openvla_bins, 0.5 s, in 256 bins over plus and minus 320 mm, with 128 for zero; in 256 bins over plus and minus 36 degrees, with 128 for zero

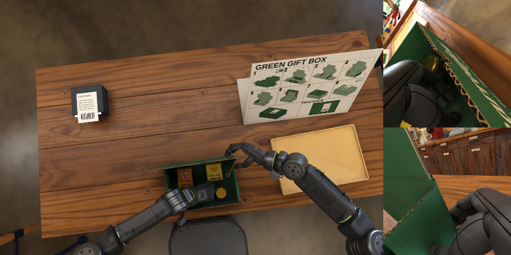R 128 110 896, -76 45 47, -44 -89 14, 30, tips 12 19 104, 15 62 105, 3 60 106, -10 60 102, -24 60 92. L 48 246 1030, 0 4 100, -100 9 0, 13, tips 13 -27 104, 18 -53 105, 4 -52 105, -11 -53 103, -23 -54 92. Base. Camera 1851, 0 -16 -99

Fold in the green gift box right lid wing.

138 127 128 128 128 128 151 128 126 128 129 131 128 128 132 128 128 131 128 128 132 128 127 127 111 128 128 128 49 128 128 128 128 128 128 128 128 128 128 128 128 128 128 128 128 128 128
